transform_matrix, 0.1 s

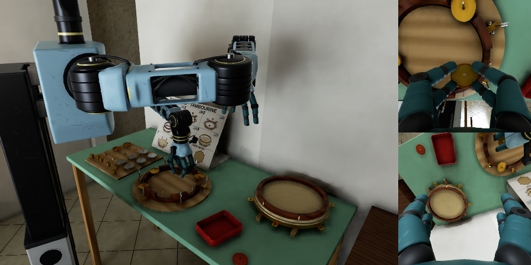R 522 -127 364, 0 0 -100, 0 100 0, 112, tips 19 -66 131, 19 66 131, -19 66 131, -19 -66 131. L 373 33 102, -1 0 -100, 35 -94 -1, 23, tips 19 19 131, 19 -20 131, -19 -21 131, -19 20 130. Base. Camera 8 -817 651, 43 82 -38, 89 -46 0
right matrix: -1.000 0.001 -0.002 0.522 0.001 1.000 -0.002 -0.127 0.002 -0.002 -1.000 0.364; gripper: 0.112; thumb: 0.019 -0.066 0.131; index: 0.019 0.066 0.131; middle: -0.019 0.066 0.131; ring: -0.019 -0.066 0.131
left matrix: 0.938 0.348 -0.010 0.373 0.348 -0.938 0.002 0.033 -0.009 -0.005 -1.000 0.102; gripper: 0.023; thumb: 0.019 0.019 0.131; index: 0.019 -0.020 0.131; middle: -0.019 -0.021 0.131; ring: -0.019 0.020 0.130
base: 0.000 0.000 0.000

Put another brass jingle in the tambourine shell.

right matrix: -1.000 0.001 -0.001 0.522 0.001 1.000 -0.001 -0.127 0.001 -0.001 -1.000 0.364
left matrix: 0.938 0.347 -0.001 0.394 0.347 -0.938 -0.006 -0.015 -0.003 0.006 -1.000 0.080; gripper: 0.008; thumb: 0.018 0.011 0.128; index: 0.020 -0.007 0.126; middle: -0.018 -0.007 0.126; ring: -0.018 0.006 0.126
